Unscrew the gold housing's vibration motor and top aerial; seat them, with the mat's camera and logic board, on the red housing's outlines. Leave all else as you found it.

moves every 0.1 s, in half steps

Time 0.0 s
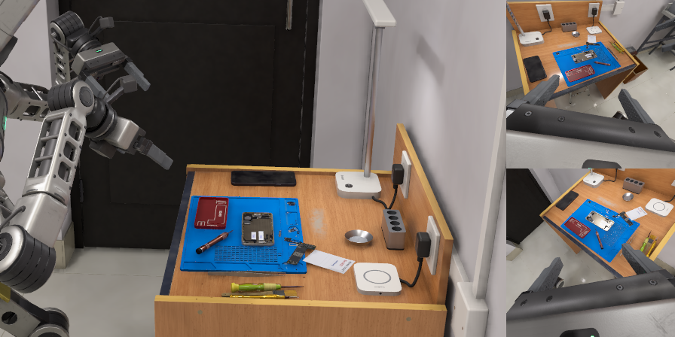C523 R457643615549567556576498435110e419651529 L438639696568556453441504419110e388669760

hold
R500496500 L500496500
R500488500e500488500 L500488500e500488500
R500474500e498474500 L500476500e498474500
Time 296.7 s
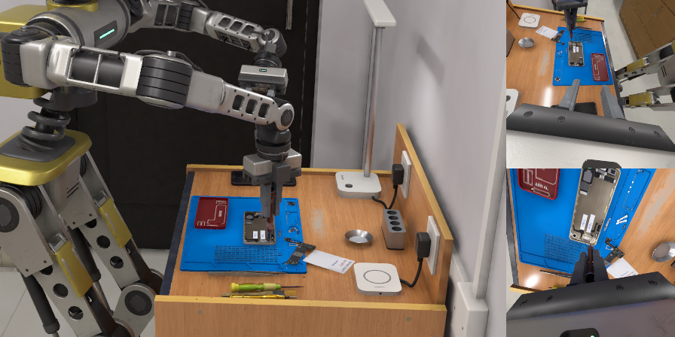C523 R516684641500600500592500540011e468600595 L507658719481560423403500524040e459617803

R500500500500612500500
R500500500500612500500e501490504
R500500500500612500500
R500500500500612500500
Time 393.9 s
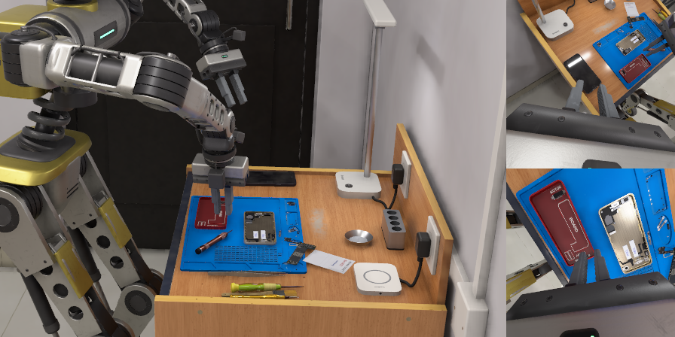C523 R493692661508598516597496475014e467601595 L498657738540579454425500434028e429583810

R543490541512550490500
R544494540511552488500
R547496542511550488500
R549498541513550489500
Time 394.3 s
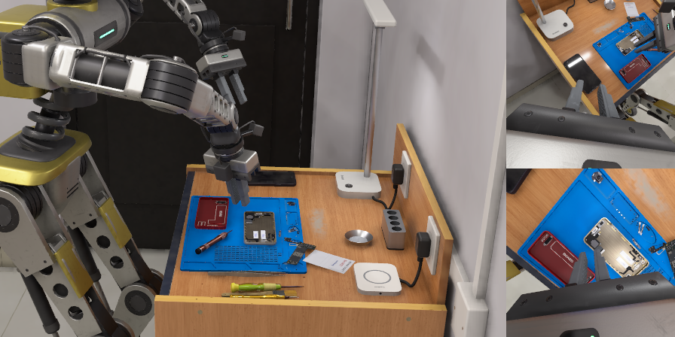C523 R503691670523596518580492441014e470604600 L498657738541579454425500434028e429583810

R549498541513552489500
R548500539511552490500e514520544
R546500540511552488500
R543502537511550488500
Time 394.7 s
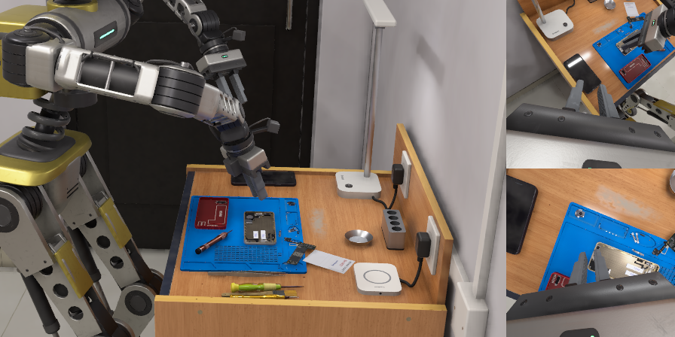C523 R512691678535592516556493417014e472609609 L498657738540579454425500434028e429583810

R539504531511548490500
R536506528510542491500
R538512532508534491500
R541516535506528494500
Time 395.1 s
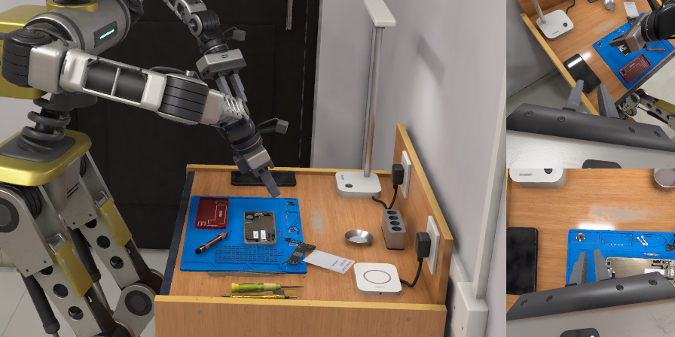C523 R521692686547588509523497403014e473616619 L498657738541579454425500434028e429583810

R533518529505520496500
R523514520503514497500
R512508511501508497500 L500500500
hold
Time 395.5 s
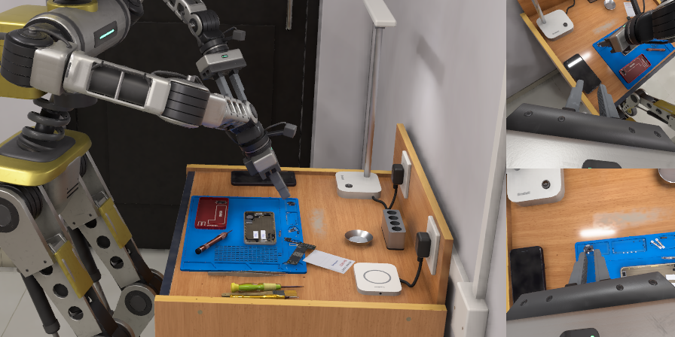C523 R527695691549587505511500401014e473620627 L498657738541579454425500434028e429583810

hold
hold
hold
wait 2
R511506501
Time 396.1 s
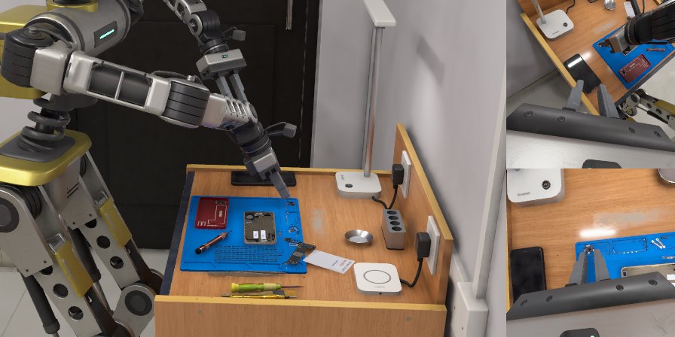C523 R527695691549587505511500401014e473620627 L498657738541579454425500434028e429583810

R521510502502498499500
R525514505
R524514503
R515514501
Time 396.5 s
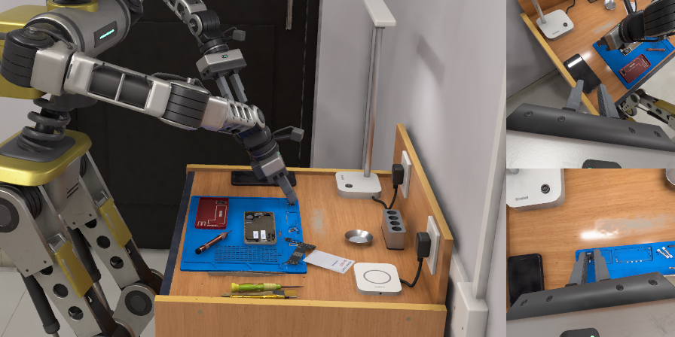C523 R532698691550587506512500401014e473622629 L498657738541579454425500434028e429583810

R506512500
R500508500
hold
hold
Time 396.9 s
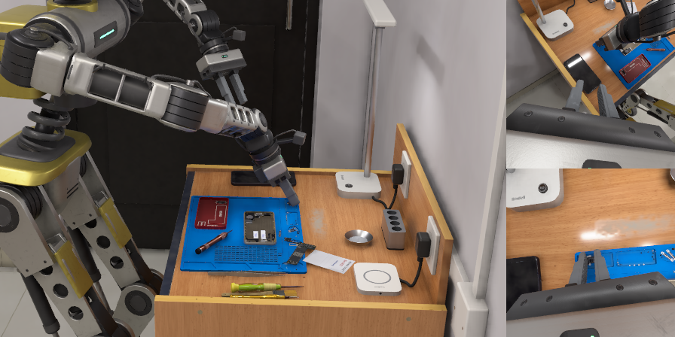C523 R532700691550587506512500401014e472623630 L498657738541579454425500434028e429583810

hold
hold
R502500499500498500495
hold
R500500500
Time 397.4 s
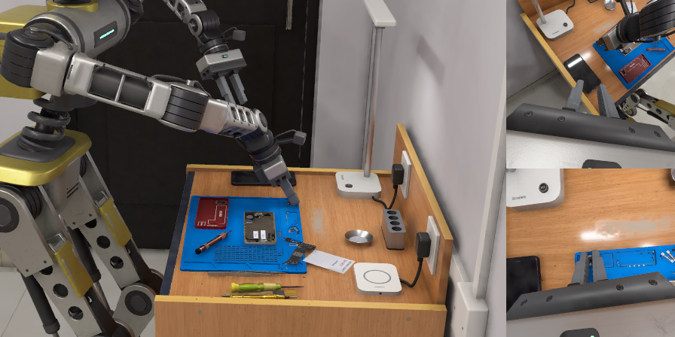C523 R532700691550587507513500401009e472623630 L498657738541579454425500434028e429583810

R500500500500502500497
hold
R500500500500500500500
hold
hold
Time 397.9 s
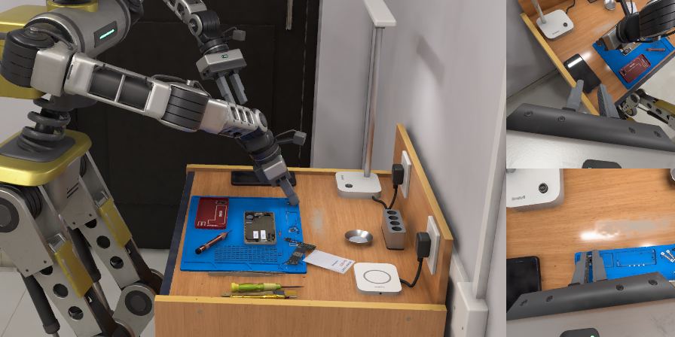C523 R532700691550587506512500401008e472623630 L498657738541579454425500434028e429583810

R500496500
R500492500
R500486500
R500484500
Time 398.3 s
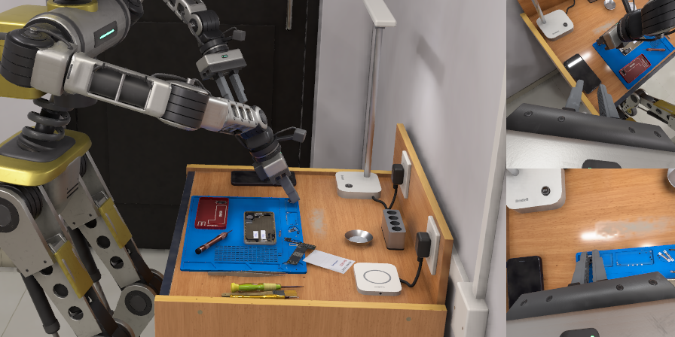C523 R532697691550587506512500401008e472622630 L498657738541579454425500434028e429583810

R500482500
R500482500
R500488500
hold
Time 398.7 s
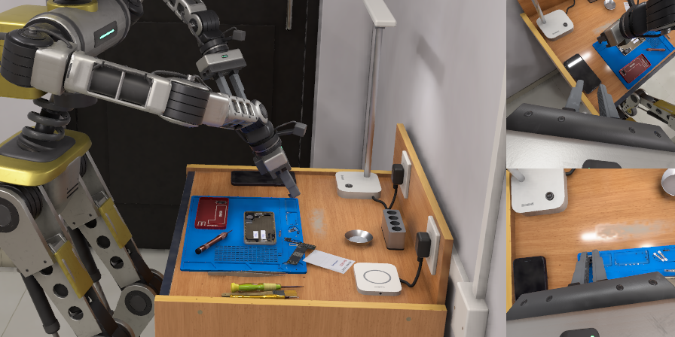C523 R532695691550587506512500401008e473620629 L498657738541579454425500434028e429583810

hold
R490496495
R477492488500502500500
R464490478e502484466
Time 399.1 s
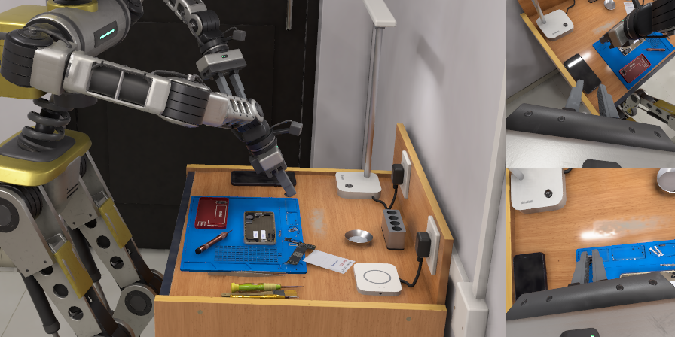C523 R530694690550587506512500401008e473620626 L498657738541579454425500434028e429583810

R451490472500504500500e501480458
R435490462500506500500
R424494453500508500500
R416496449500508500500
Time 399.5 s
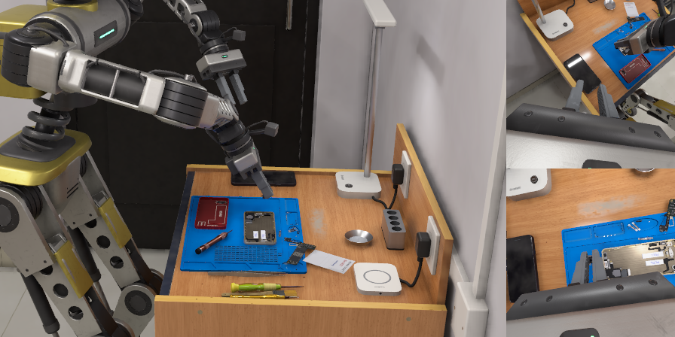C523 R515692681550586504507501400008e473616615 L498657738540579454425500434028e429583810

R412500448498508501500
R413502450498508501500
R415504450501508502500e483504455
R422508454501508502500e485502461
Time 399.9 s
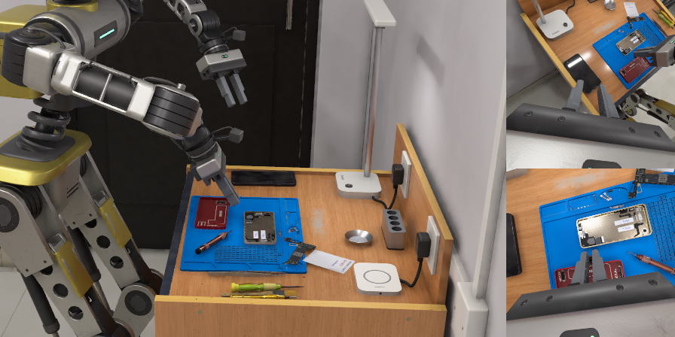C523 R496692670550586501501501400008e469617604 L498657738540579454425500434028e429583810

R433510461e485510471
R441516466498504501500
R450518470
R464518478500502500500
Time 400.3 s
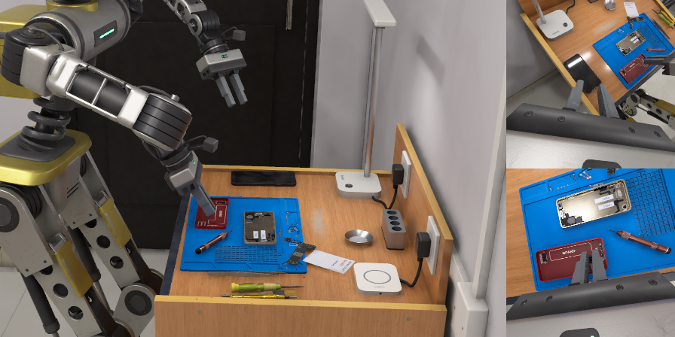C523 R484695663550586500499500400008e466620598 L498657738541579454425500434028e429583810

R474514485
R487508494
R495504497
hold
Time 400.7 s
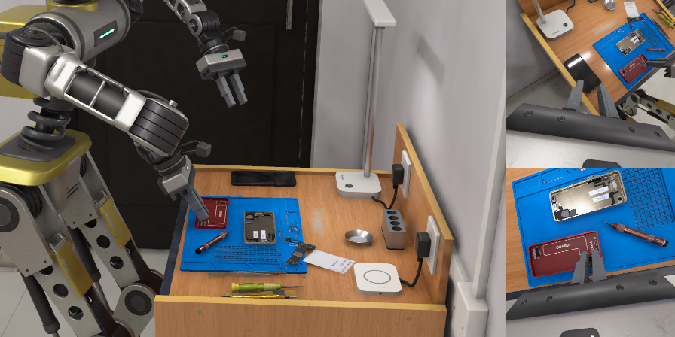C523 R482697662550586500498501400008e464622596 L498657738541579454425500434028e429583810

hold
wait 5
R503504501
R503510501499500503500
R500512500
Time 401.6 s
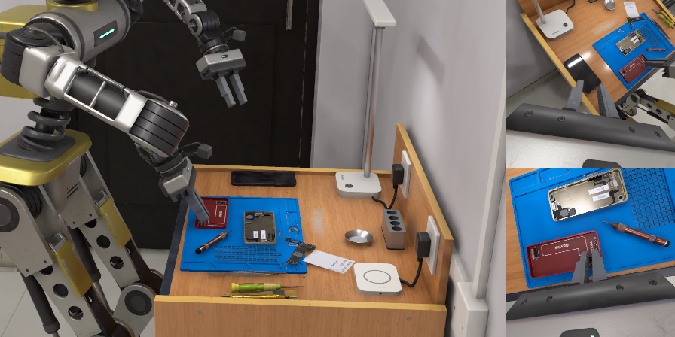C523 R482698662550587499498500400008e465622596 L498657738541579454425500434028e429583810

R500508500
R500504500
R500502500
hold
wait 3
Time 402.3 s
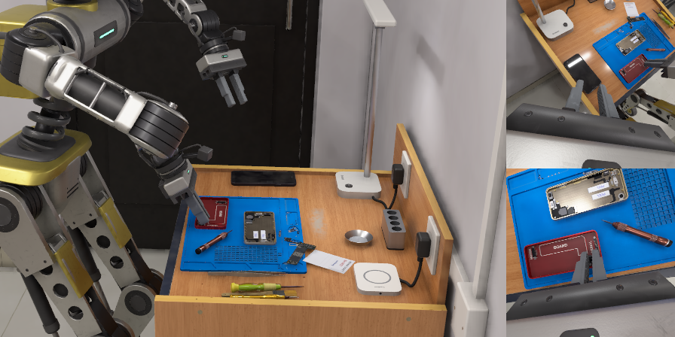C523 R482699662549587499498500400008e464623597 L498657738541579454425500434028e429583810

R498502501
hold
R500502500
R500504500
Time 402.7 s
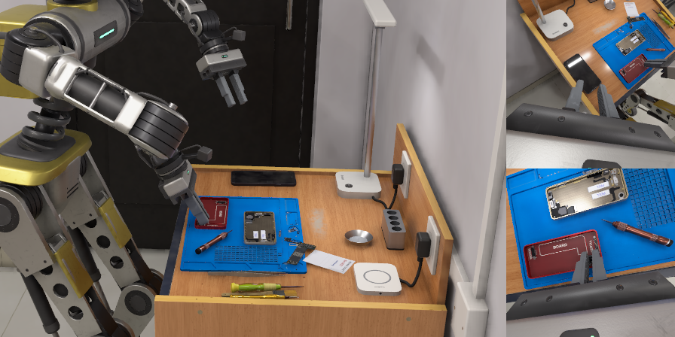C523 R482699662549587499498500400008e464623597 L498657738541579454425500434028e429583810

R500504500
hold
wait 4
R500502500500500500503
hold
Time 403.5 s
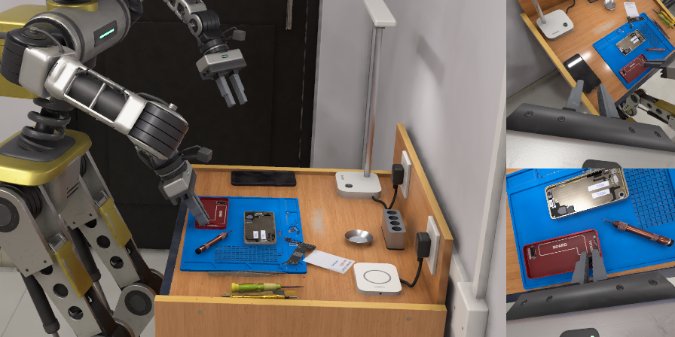C523 R482700662549587499498500400011e464623597 L498657738541579454425500434028e429583810

hold
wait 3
R500494500
R498488501
R490484501
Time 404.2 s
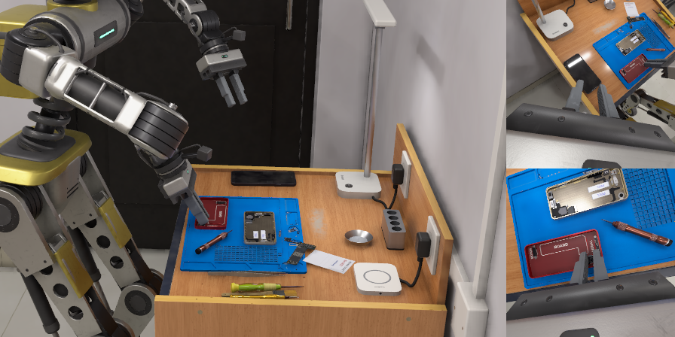C523 R482698662549587499498500400011e464623596 L498657738541579454425500434028e429583810

R481482500e504490499
R477484499e503494501
R477490499e501500502
R485496500
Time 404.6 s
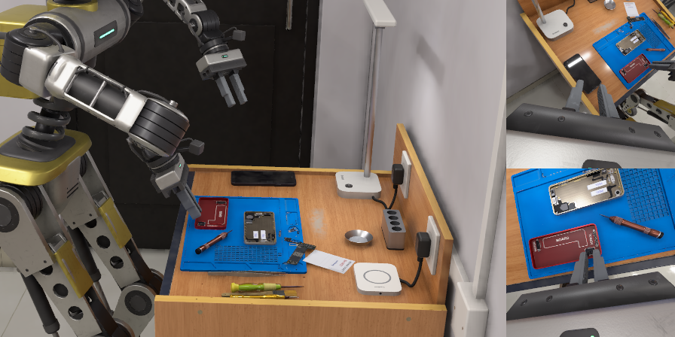C523 R477695662549587499498500400011e465622596 L498657738541579454425500434028e429583810

hold
hold
R500500500
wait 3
R508502499499500498489
R516504499
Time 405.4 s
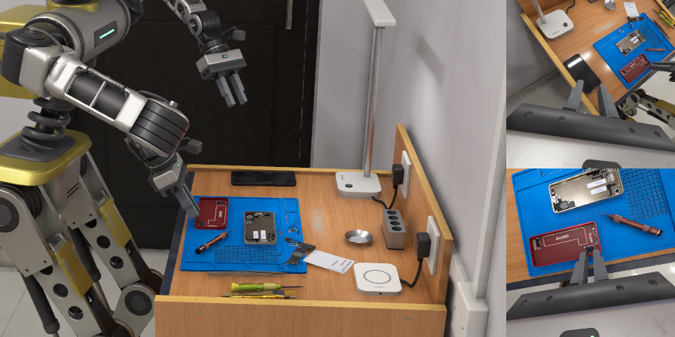C523 R477695662550587499498500400011e465622597 L498657738541579454425500434028e429583810

R520508498
R523508499
R516510499
R508510499
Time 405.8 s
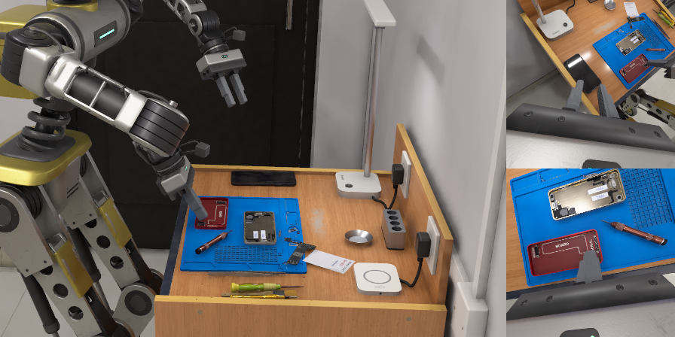C523 R481697662550587499498500400000e465622596 L498657738541579454425500434028e429583810

R502510499
hold
R500504500
R500504500
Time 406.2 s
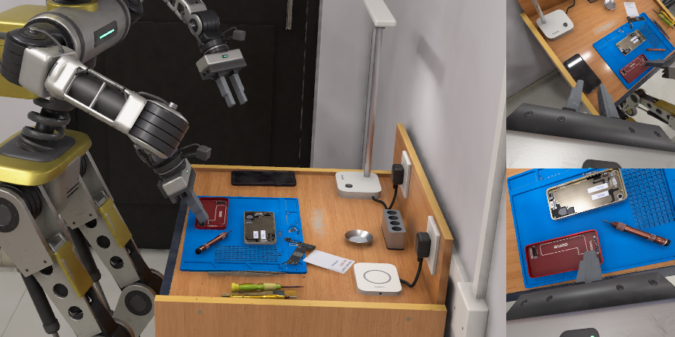C523 R482698661550587499498500400000e464623596 L498657738541579454425500434028e429583810

R500504500
R500504500
R500506500
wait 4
R500498500
R502488499
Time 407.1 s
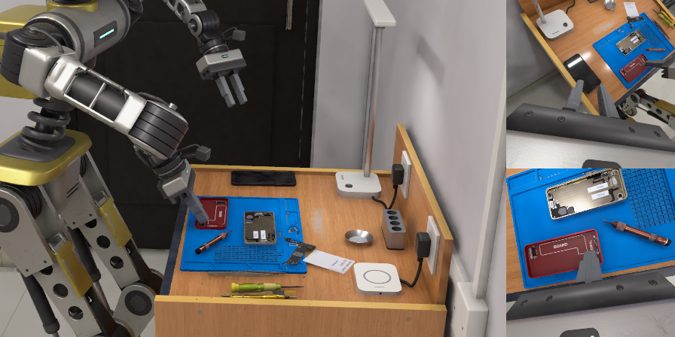C523 R481699662550587499498500400000e464623596 L498657738541579454425500434028e429583810

R506476498501500502500e504478492
R512468492501502504540e504466486
R529470480503506510540
R548476466503510516540
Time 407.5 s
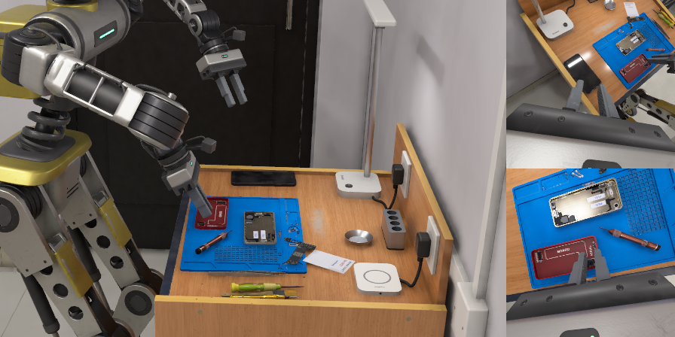C523 R485693659547588499496501400030e464617594 L498657738541579454425500434028e429583810

R565482454504512520540
R574488449504514524500
R579496445505518528500e495466483
R579500445505518528500
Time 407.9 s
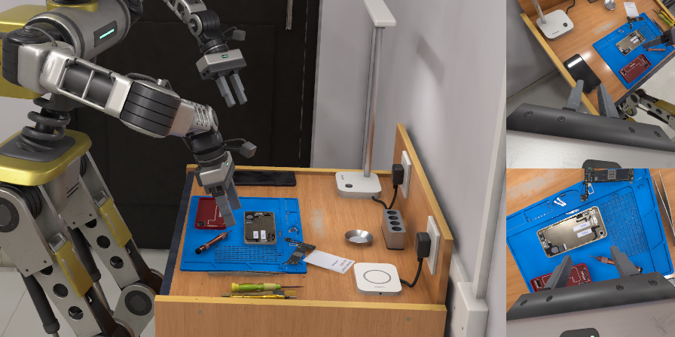C523 R500690649531595497485502401070e462609588 L498657738541579454425500434028e429583810

R579500445505518528500
R575502446507516527500
R568506451506516525500
R562510457503514522500
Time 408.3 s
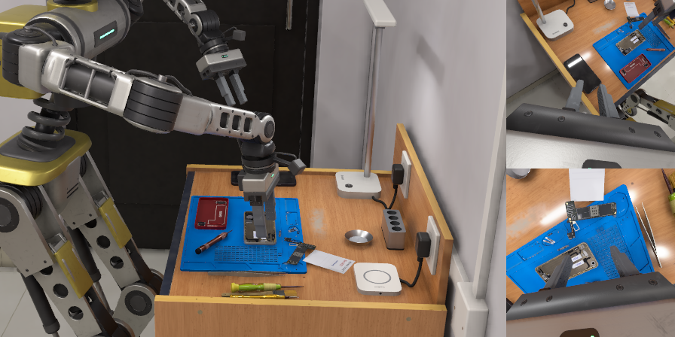C523 R516691637511599499472502404070e464609590 L498657738541579454425500434028e429583810

R554512464501510516500
R547512468501506510500
R536512474502504506500
R526510481501504504500
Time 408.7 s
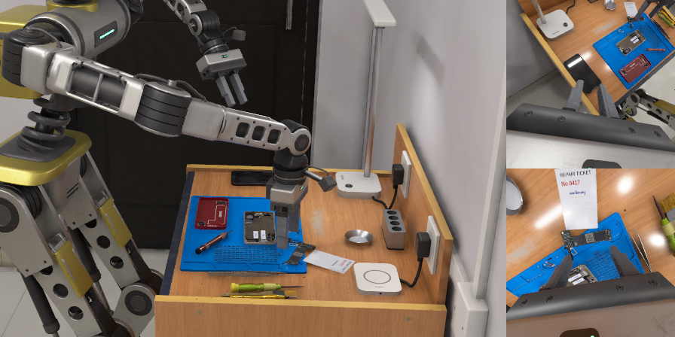C523 R526693631501600500467501406070e467613597 L498657738541579454425500434028e429583810

R513508489
hold
R500500500
hold
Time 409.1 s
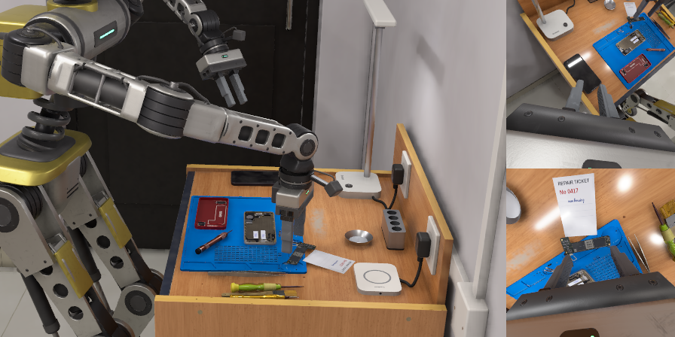C523 R528694629500600501466500406070e467615598 L498657738541579454425500434028e429583810

hold
hold
hold
R508510498499500503500
R513520496500500506500
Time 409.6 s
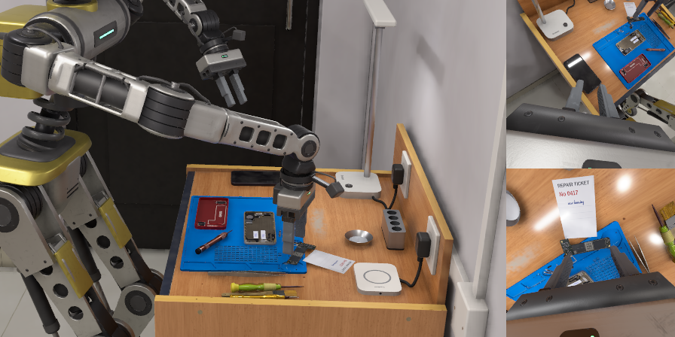C523 R529696629499600500466499406070e468615599 L498657738541579454425500434028e429583810

R512524498502500506500
R510520497501502504500
R506516498
R500514500
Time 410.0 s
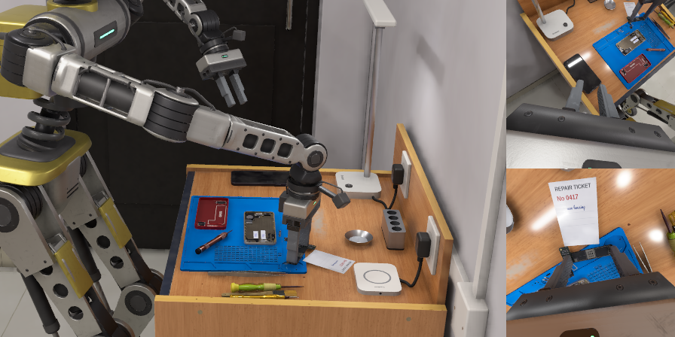C523 R530700629496600501465499406070e469619605 L498657738541579454425500434028e429583810

R500508500
hold
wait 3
R500500500500500500497
hold
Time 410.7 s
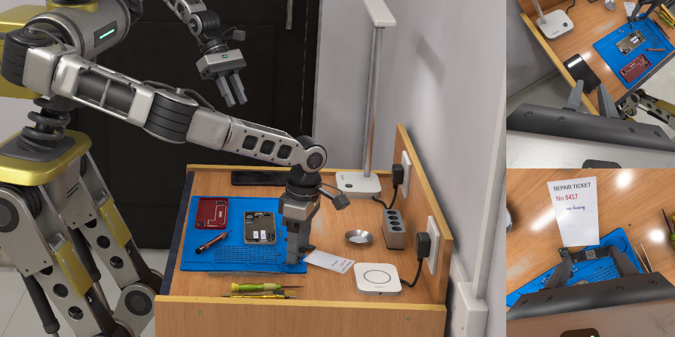C523 R530700629496600501465499406070e469619605 L498657738541579454425500434028e429583810

hold
R500502500500500500497
hold
hold
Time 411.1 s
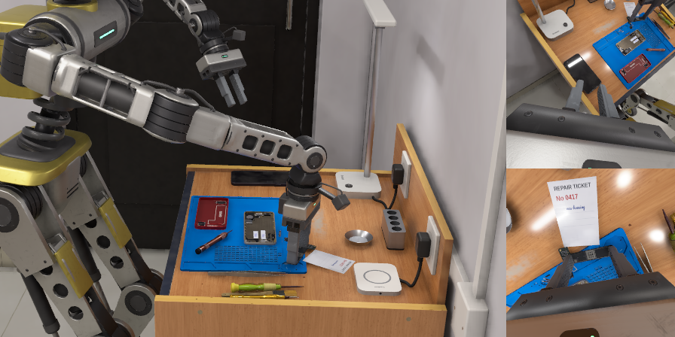C523 R530700629496600501465500406066e469619605 L498657738541579454425500434028e429583810

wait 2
R500498500
R500492500
R500486500
R499482498
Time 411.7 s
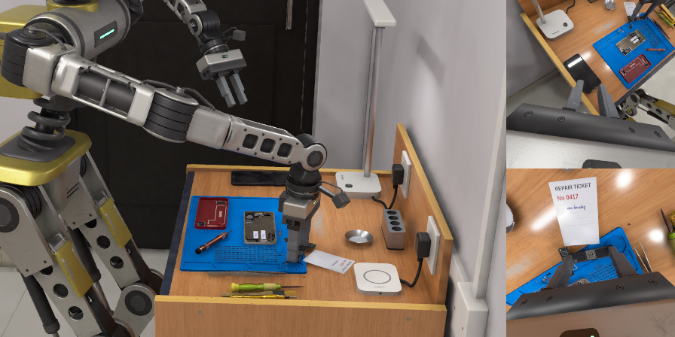C523 R530699629496600501465500406066e469618604 L498657738541579454425500434028e429583810

R500482500
R500482500
R500488500
hold
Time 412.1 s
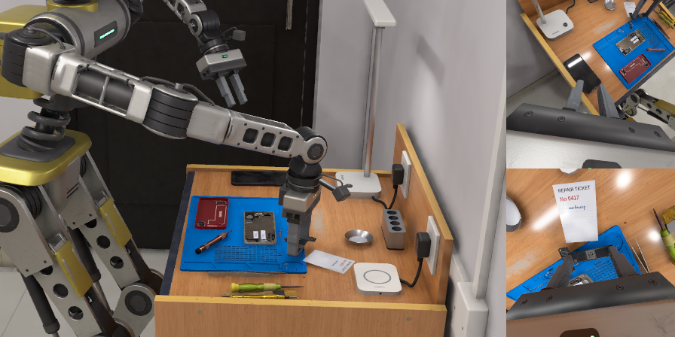C523 R530695629496600501465499406066e469616603 L498657738541579454425500434028e429583810

hold
R497496505500490500500
R493492511499480498500
R485490518499466496500
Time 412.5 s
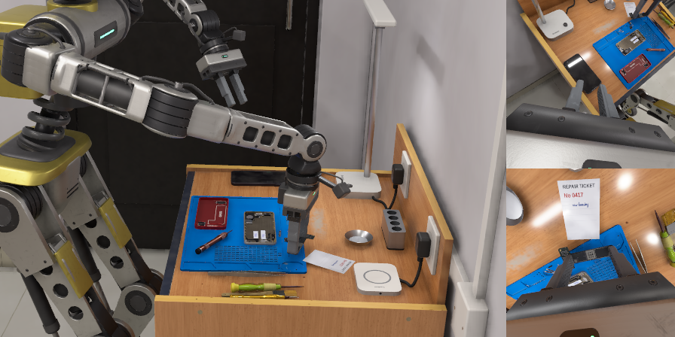C523 R530694630497600500472500404066e469616602 L498657738541579454425500434028e429583810

R480488523501454496500
R476488529501442496500
R474490531499432498500
R472494532500426500500
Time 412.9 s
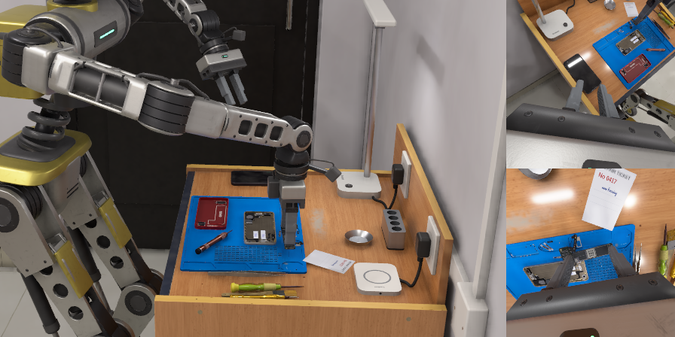C523 R525692635500600500514500401064e468613599 L498657738541579454425500434028e429583810

R472496532500424500497
R472498532500424500500
R471500534500424500500
R474500531500434500500
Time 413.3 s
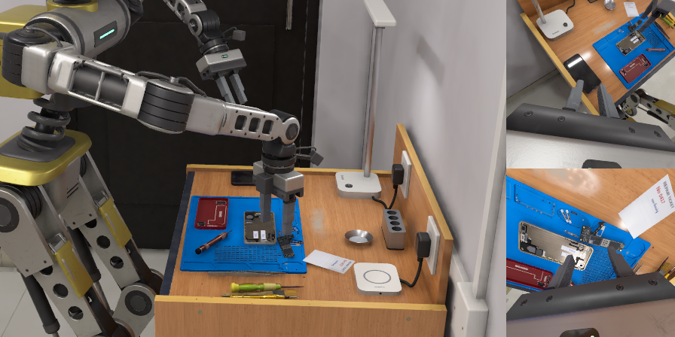C523 R519692642500600499559499419061e468612598 L498657738541579454425500434028e429583810

R485500518500462500500
R495500504
hold
R500500500500502500510
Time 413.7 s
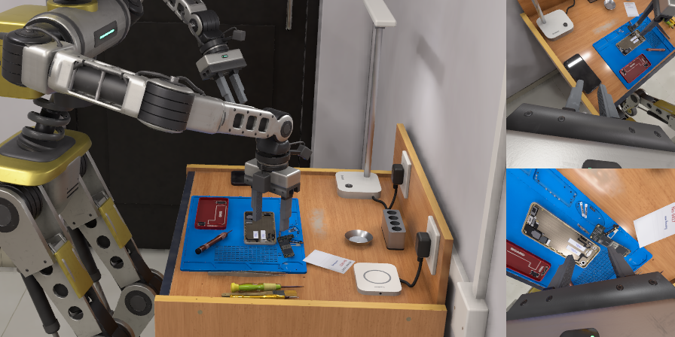C523 R517692645500600499577499436061e468612598 L498657738541579454425500434028e429583810

R502500499500506500500
R504502494500514500500
R507504489500524500500
R508504485500532500500
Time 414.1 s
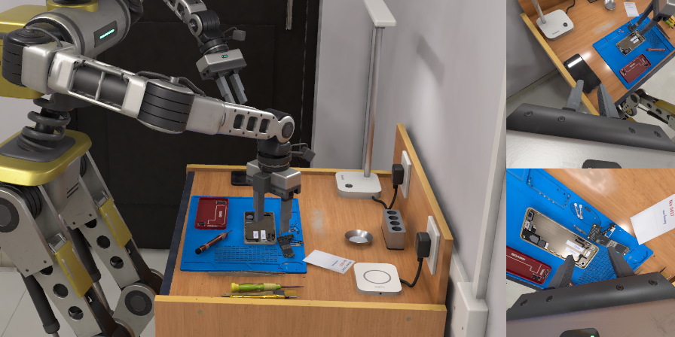C523 R518692644500600499570499429071e468612598 L498657738541579454425500434028e429583810

R511504482500540500500
R514506479502546499500
R514508479502550499500
R514506479500550500500
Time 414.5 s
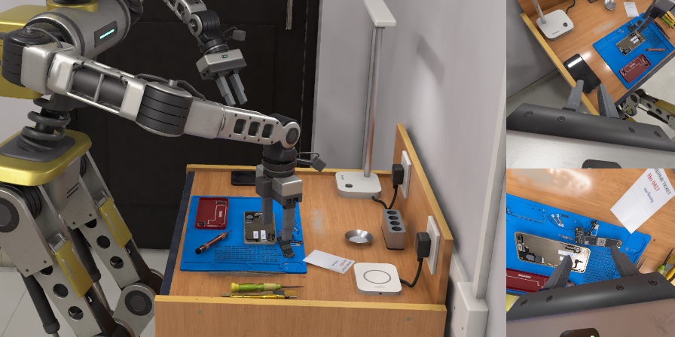C523 R520693639500600500543500410071e467614597 L498657738541579454425500434028e429583810

R513504481500544500500
R510504484500536500500
R506504487500526500500
R506502492500518500500
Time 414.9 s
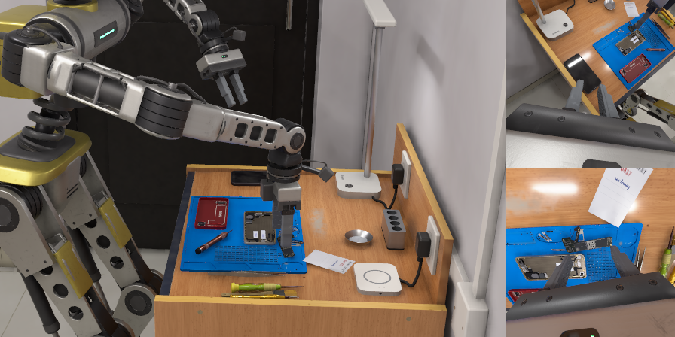C523 R522694636500600500517500401071e467615597 L498657738541579454425500434028e429583810

R503502495
R500502500500502500500
R500500500
hold
hold
